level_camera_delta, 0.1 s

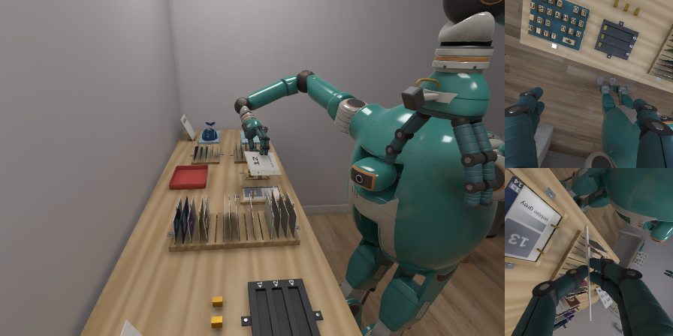R 39 378 1021, 34 64 -69, 57 -72 -39, 0, tips 0 -7 145, 12 6 146, -12 6 146. L 266 173 381, 0 100 0, -34 0 94, 126, tips 0 75 145, 12 -74 147, -12 -74 147. Base. Camera 580, 0 40 92, 100 0 0

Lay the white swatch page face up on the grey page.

R504521528487517485500t500514494i500490496m500487494 L500500500 B500500500
